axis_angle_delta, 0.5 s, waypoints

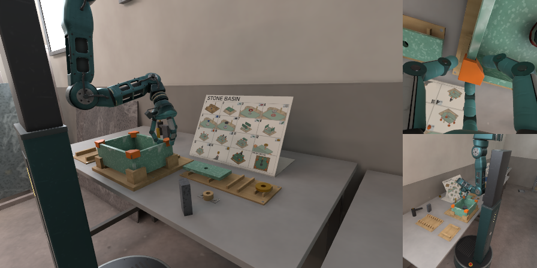R 275 -101 121, 0 -8 -100, 14 99 -8, 43, tips 0 -29 152, 26 15 152, -26 15 152. Base. Camera -208 -868 383, 63 73 -26, 74 -66 -7

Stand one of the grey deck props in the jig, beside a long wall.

position: -0.8 -1.6 2.9; rotation: -0.83 0.13 0.54 0.2; gripper: 3.9; thumb: 0.0 0.2 0.0; index: -0.4 -0.2 -0.1; middle: 0.5 -0.2 -0.1
base: 0.0 0.0 0.0
